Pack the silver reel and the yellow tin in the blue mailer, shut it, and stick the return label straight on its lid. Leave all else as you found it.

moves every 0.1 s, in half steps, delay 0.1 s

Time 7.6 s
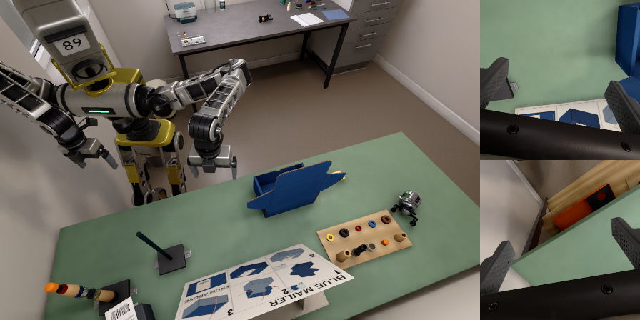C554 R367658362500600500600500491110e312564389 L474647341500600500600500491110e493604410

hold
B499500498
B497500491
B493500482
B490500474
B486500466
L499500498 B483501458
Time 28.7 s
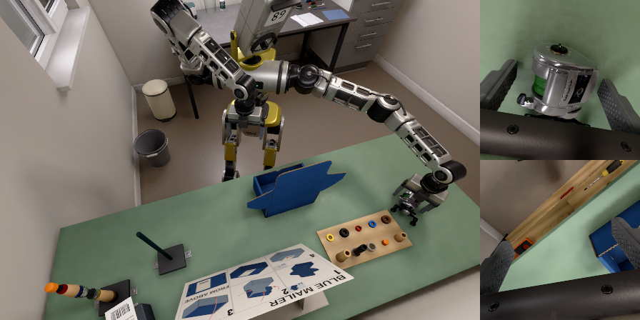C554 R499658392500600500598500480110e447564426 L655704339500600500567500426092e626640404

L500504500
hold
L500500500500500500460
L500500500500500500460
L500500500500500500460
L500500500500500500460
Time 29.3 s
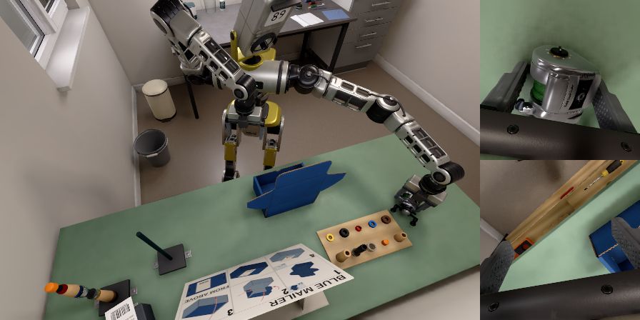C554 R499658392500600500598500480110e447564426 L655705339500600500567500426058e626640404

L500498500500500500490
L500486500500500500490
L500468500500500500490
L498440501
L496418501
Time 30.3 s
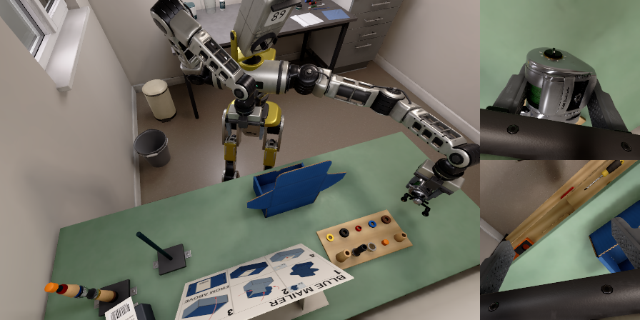C554 R499658393500600500598500480110e447564425 L652682340500600500567500426058e628634407

hold
hold
hold
L464496522500504500500
L425492545500508500500
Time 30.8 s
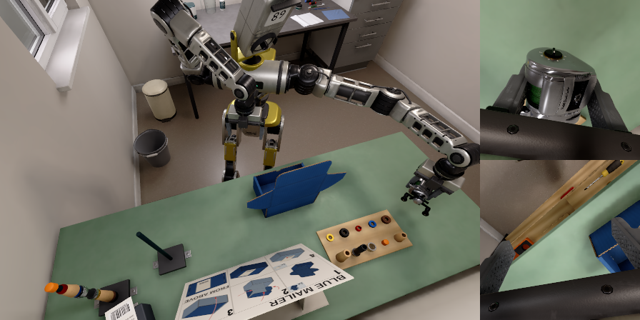C554 R499658392500600500598500480110e447564426 L651682340500600500567500426058e628634407

L405490560500510500500
L397492562501510502500e519464572
L396494565501512502500e513474562
L398492564501512502500
L396490563501510504500
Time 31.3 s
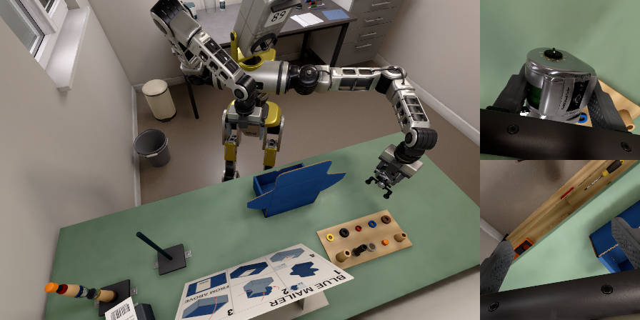C554 R499658392500600500598500480110e447564426 L625680356501600500559499419058e634625427

L396492563501510504500
L398492558501512502500
L398490552501512502500
L397490539501512502500
L398490526501512502500
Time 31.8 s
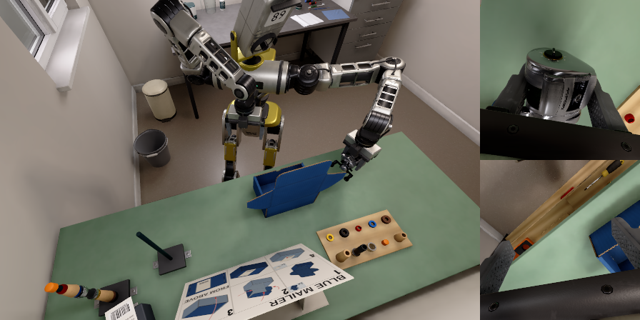C554 R499658393500600500598500480110e447564426 L597678372500600500551500414058e634622434

L399492510501512502500
L401492497500512500500
L402490484500510500500
L402488473501510502500
L404490461499512503500e441544383
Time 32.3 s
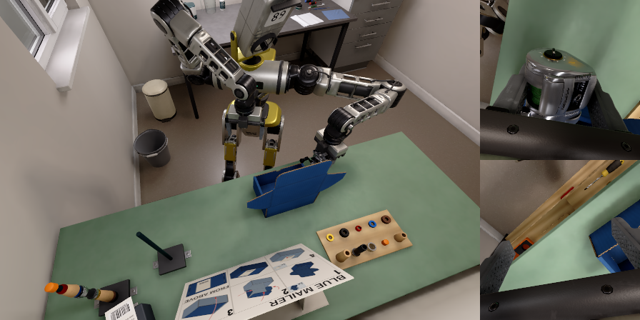C554 R499658392500600500598500480110e447564426 L570676372500600500541500409058e631631414

L406490450498512501500e430534388
L406490444500512500500e419524394
L406490444500512500500e418498407
L414498449498510501500e431478430
L428510457499508503500e440488450
